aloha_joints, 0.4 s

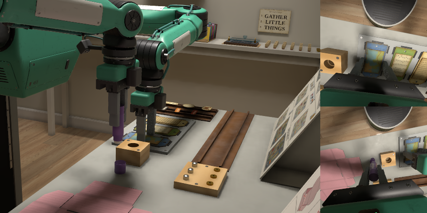R joints 118 56 -115 124 -78 81 -116, 469 -257 116, 0 0 -100, 1 100 0, 23. L joints 91 8 -98 102 89 -82 93, 469 -82 19, 0 0 -100, 1 100 0, 57. Torso joints 519. Base. Camera 814 -1004 393, -31 91 -29, 94 33 5
[1.584, 0.141, -1.704, 1.775, 1.556, -1.438, 1.628, 0.52, 2.066, 0.982, -2.007, 2.161, -1.358, 1.415, -2.033, 0.21, 0.519, 0.000, 0.000, 0.000]

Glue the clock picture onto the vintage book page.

[1.590, 0.142, -1.697, 1.778, 1.563, -1.444, 1.628, 0.52, 2.066, 0.982, -2.007, 2.161, -1.357, 1.415, -2.033, 0.11, 0.519, 0.000, 0.000, 0.000]
